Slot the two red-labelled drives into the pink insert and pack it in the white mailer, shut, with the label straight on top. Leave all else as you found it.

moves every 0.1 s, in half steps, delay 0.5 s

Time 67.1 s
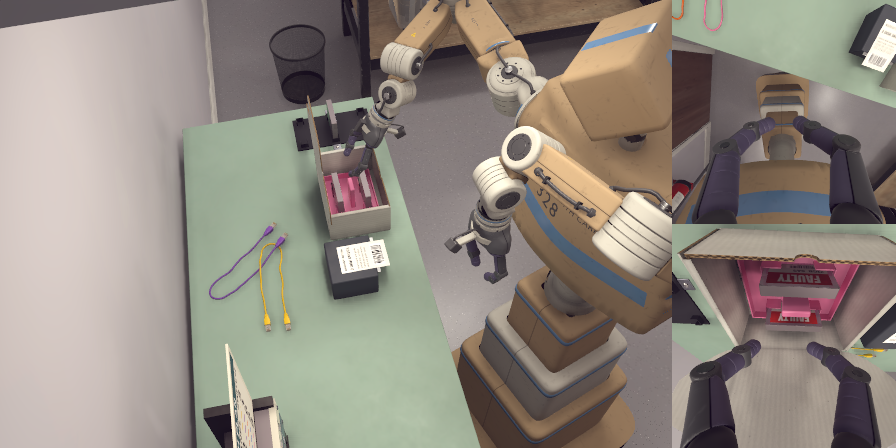C552 R491803532450586492516500401054t500465646i500535646e556720578 L552756420500600500451500587020t500519646i500482646e590679380

B490452476
B489448475
B489447475
B488444473
B488445472
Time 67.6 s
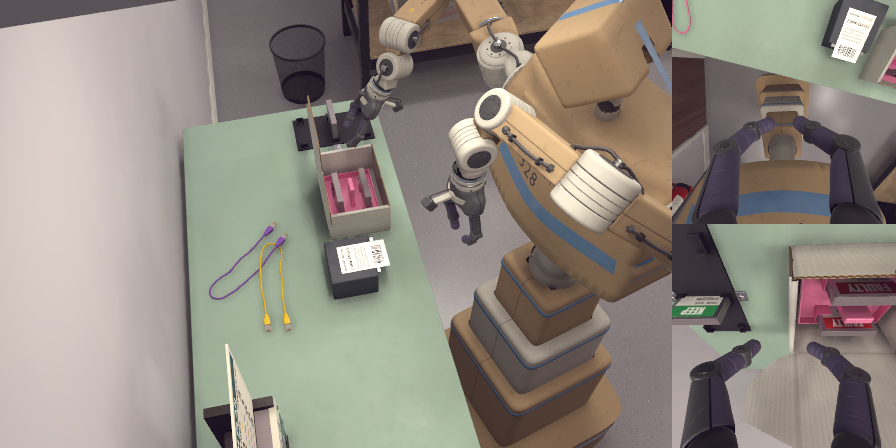C552 R490803560450586495509500400054t500465646i500535646e559720601 L543756444500600500458500591020t500519646i500482646e579679402

B489445473
B489446473
B489447474
B489449475
R504496498 B490451477
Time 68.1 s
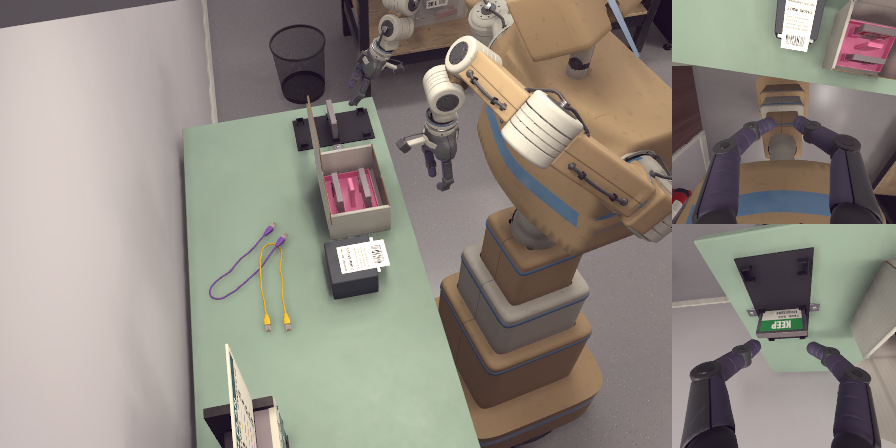C552 R494803600450586500499500400054t500465646i500535646e567720634 L535756480500600500467500594020t500519646i500482646e566679433

B491455478
B492461481
B493466483
B494470485
B495475488
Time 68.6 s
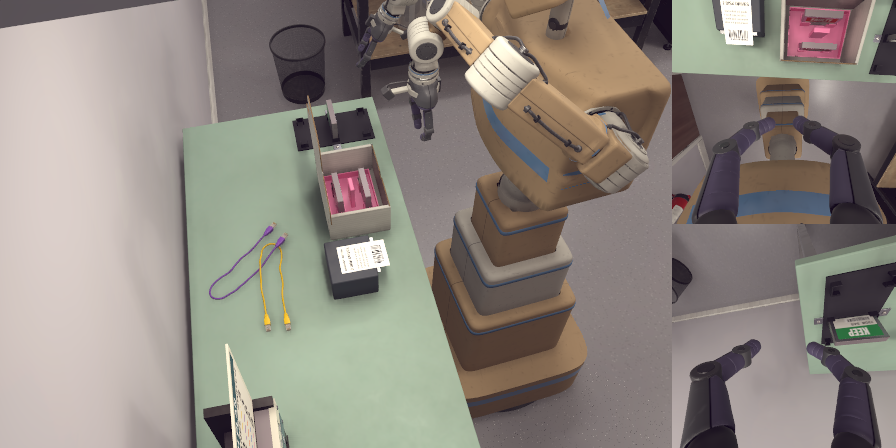C552 R501803638450586505490500401054t500465646i500535646e576720666 L531756514500600500476500597020t500519646i500482646e557679465

B496481491
B498487494
B499494497
hold
hold
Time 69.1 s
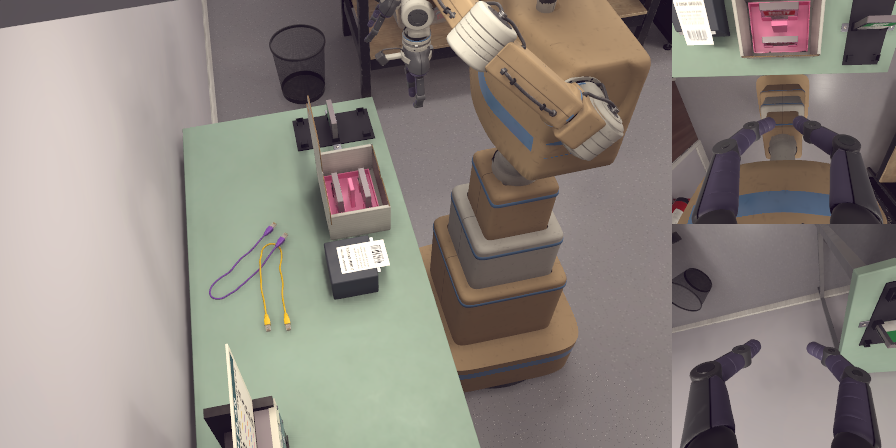C552 R508803662450586508484500401054t500465646i500535646e584720685 L530756536500600500482500598020t500519646i500482646e553679486

hold
hold
hold
hold
hold
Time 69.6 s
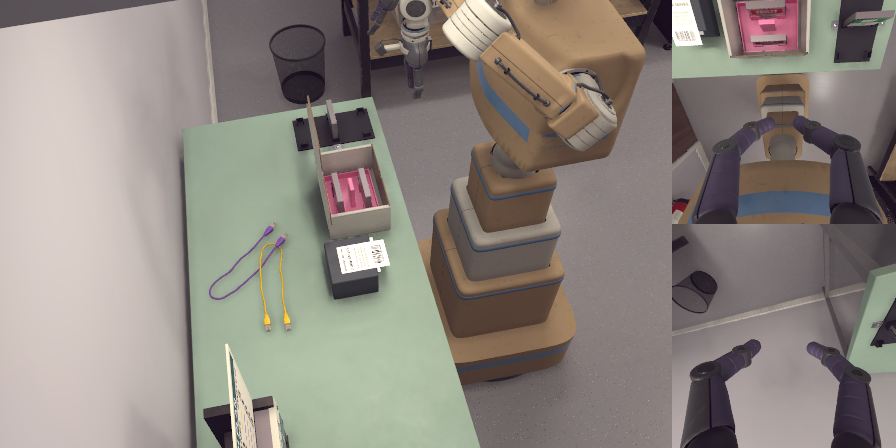C552 R509803666450586509483500402054t500465646i500535646e586720688 L529756540500600500483500599020t500519646i500482646e552679490

hold
E508501
E528503
E558507
E591511
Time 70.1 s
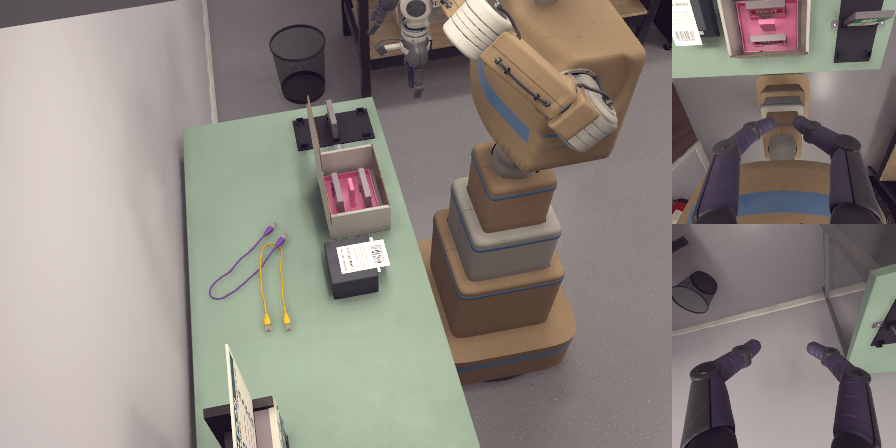C552 R509803667450586509483500402054t500465646i500535646e586720688 L530756541500600500483500599020t500519646i500482646e552679490

E621515
E643517
E655519
E657519
E648518
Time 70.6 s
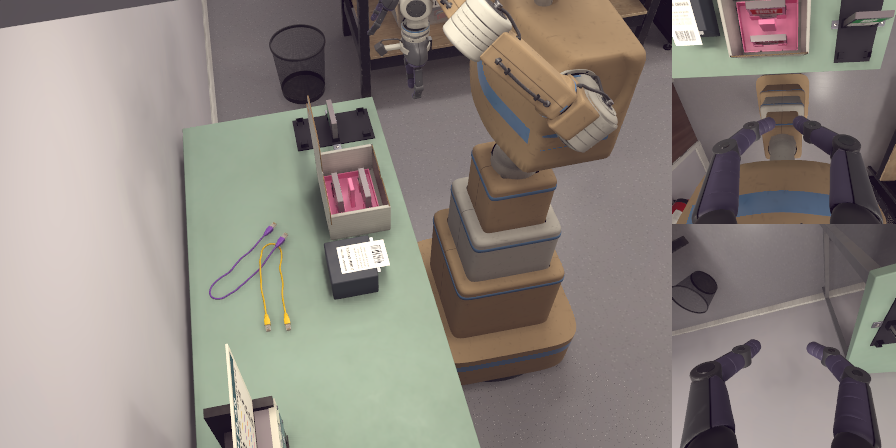C552 R509803667450586509483500402054t500465646i500535646e586720688 L530756541500600500483500599020t500519646i500482646e552679490

E632516
E606513
E572509
hold
hold
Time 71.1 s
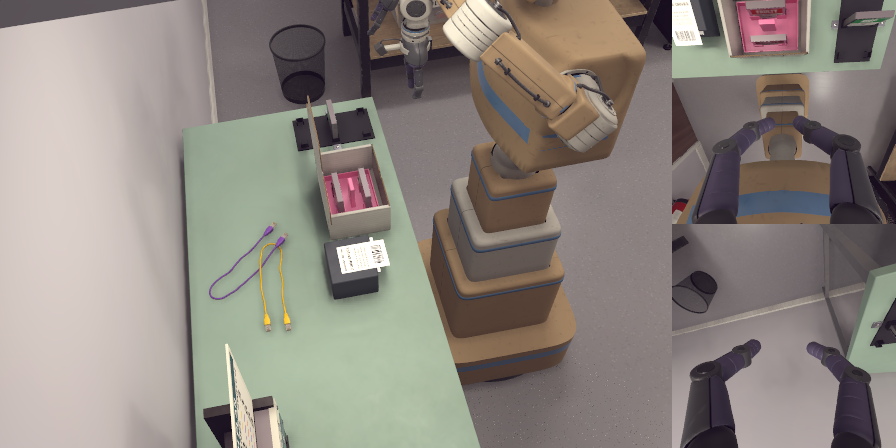C552 R509803667450586509483500402054t500465646i500535646e586720688 L530756541500600500483500599020t500519646i500482646e552679490

hold
hold
hold
hold
hold
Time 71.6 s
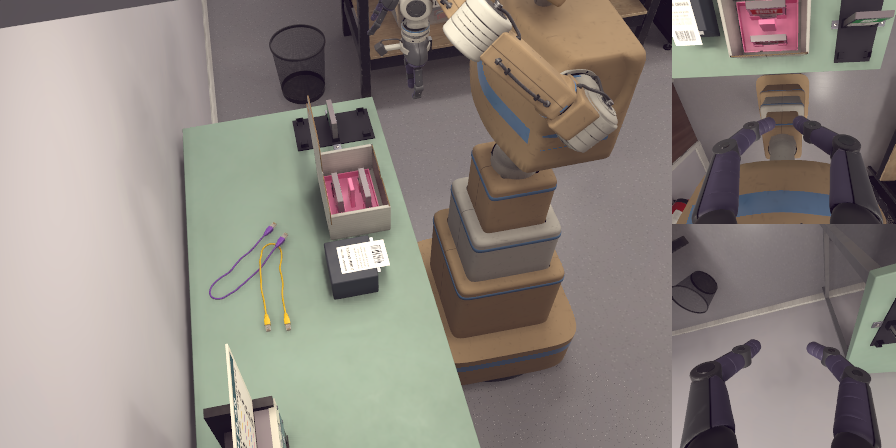C552 R509803667450586509483500402054t500465646i500535646e586720688 L530756541500600500483500599020t500519646i500482646e552679490

R492492479499490502500t500510500i500490500 L495506482500490496500e497502497
R483488457498476504500t500511500i500488500 L485512466500476491500e494504484
R468482430498464504500t500511500i500488500 L474518446502464486500e489506466
R460478411497454505500t500504500i500496500 L465522429505454480500e481514451
R454474399495448506500t500506499i500491498 L459520413507448479500e474526437
R452474399495446506500t500504500i500496500 L459516406507446479500e477530430
R453474397496444505500i500496501 L461514398509444480500e487524423
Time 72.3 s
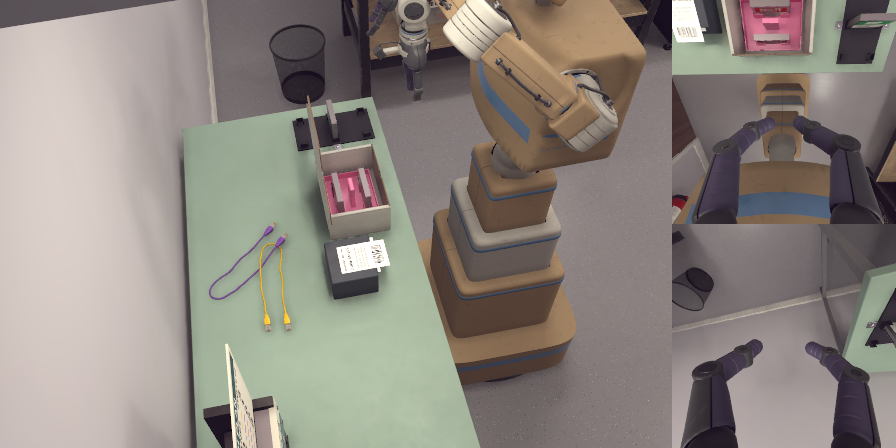C552 R507802663449586504490499400039t500472646i500528646e585721688 L528757538503600500475501597020t500519646i500482646e552679488

R454474399494444504500t500503499i500495499 L461512394510446483500e496522423
R452474399491444505500t500513495i500481492 L462514388512446484500e497528420
R452474399492444503500t500503499i500495498 L463516384516446485500
R450474398492446503500t500507498i500489496 L464520382517446486500
R450476398492446503500t500493504i500511505 L463524384517448486500
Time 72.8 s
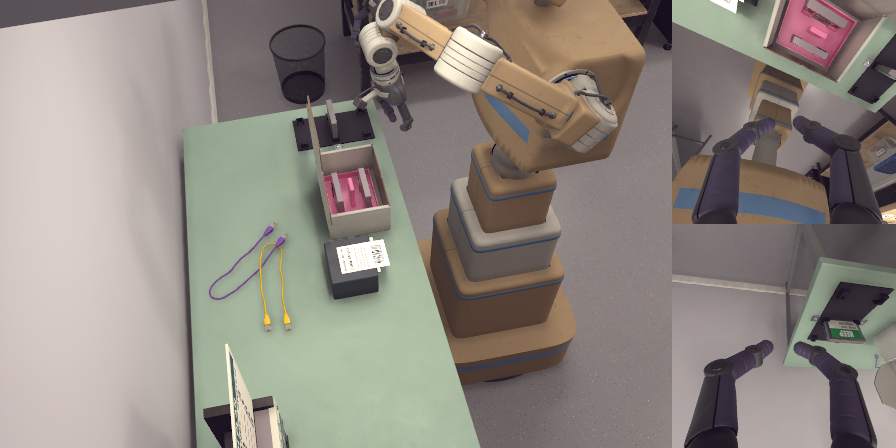C552 R494796636450583477537497407022t500480645i500519646e570725688 L517763515520597513434504575020t500519646i500482646e547685470

R448474397492446503500t500494503i500510504 L462526392518446489500
R450474398493446501500 L458530406519446493500
R451474396494444499500 L453534421520446494500
R450476398494446499500 L446538440521448497500
R451478400494448499500 L433540469521448498500
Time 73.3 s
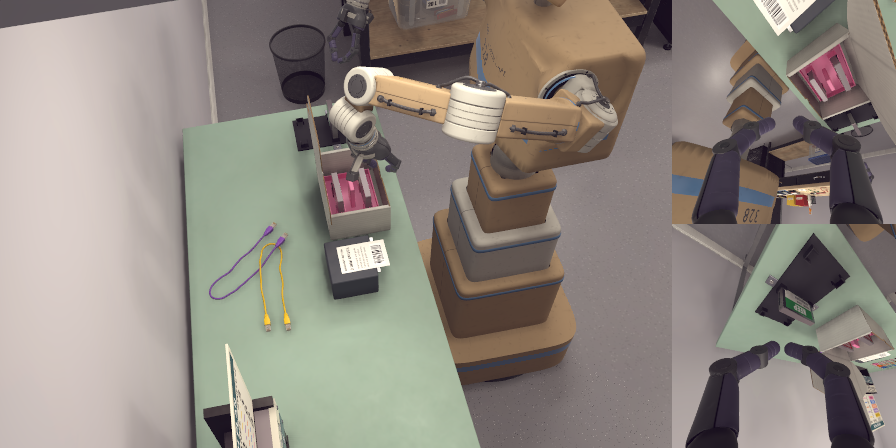C552 R481790608467580449578492438004t500487644i500508643e546731679 L506768485522590538407508535020t500519646i500482646e548694448

R458480410495454497500e417450345 L431536497520452500500
R468482430496464500500e444446358 L441528513514462502500
R476482456497478503500 L459516517510474502500
R490486480499490502500 L480502515505486503500
hold
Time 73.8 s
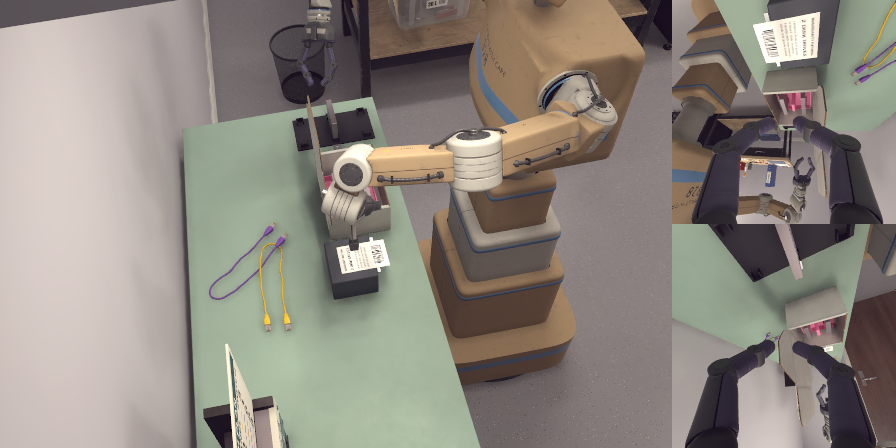C552 R468785581499576435598488484020t500481646i500518646e519728652 L491778468502580560401511489020t500519646i500482646e547710438

hold
hold
hold
L505498503
R508500502 L506498505
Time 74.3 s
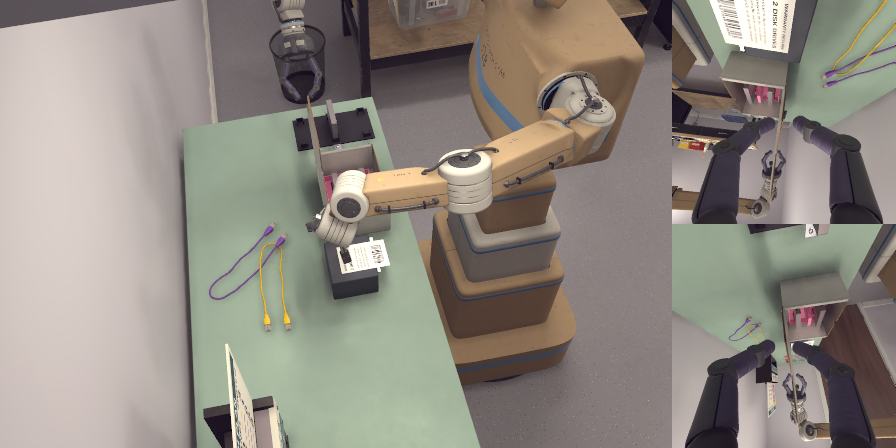C552 R462782570512574434599488504020t500481646i500518646e511720628 L480782469488574566406513469020t500519646i500482646e546718438

R510502502 L507498508
R510500502 L508498506
hold
hold
hold
R509510489 L506508516
